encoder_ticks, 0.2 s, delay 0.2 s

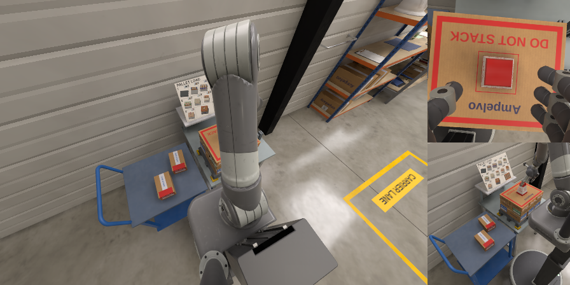R joints 0 26 -39 127 55 37 -15, 502 -238 438, 36 1 -93, 8 -100 1, 99, tips 0 -62 176, 30 61 178, 0 60 178, -30 61 179. Torso joints 973. Base. Camera 5 126 1130, 51 -24 -82, -42 -91 0
2051,2342,1601,3487,2679,2464,1880,99,0,-62,176,30,61,178,0,60,178,-30,61,179,973,0,0,2048

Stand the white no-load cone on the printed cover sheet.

1952,2248,1493,3466,2462,2531,2049,100,0,-63,176,30,61,178,0,61,178,-30,61,179,972,0,0,2048
